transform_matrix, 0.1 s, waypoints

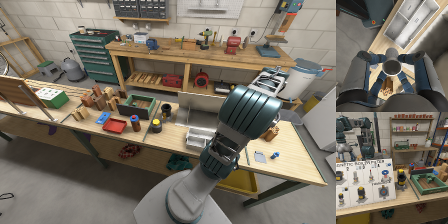R 135 -423 210, 0 -1 -100, 55 -84 1, 47, tips 0 -33 157, 34 0 157, 0 33 157, -33 0 157. Base. Camera 7 117 713, 59 -40 -71, -56 -83 0
matrix: 0.835 0.550 0.002 0.135 0.550 -0.835 -0.008 -0.423 -0.002 0.008 -1.000 0.210; gripper: 0.047; thumb: 0.000 -0.033 0.157; index: 0.034 0.000 0.157; middle: 0.000 0.033 0.157; ring: -0.033 0.000 0.157
base: 0.000 0.000 0.000

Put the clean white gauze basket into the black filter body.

matrix: 0.768 0.641 0.008 0.180 0.641 -0.768 0.000 -0.393 0.006 0.005 -1.000 0.210; gripper: 0.032; thumb: 0.000 -0.024 0.154; index: 0.020 0.000 0.152; middle: 0.000 0.020 0.152; ring: -0.019 0.000 0.152
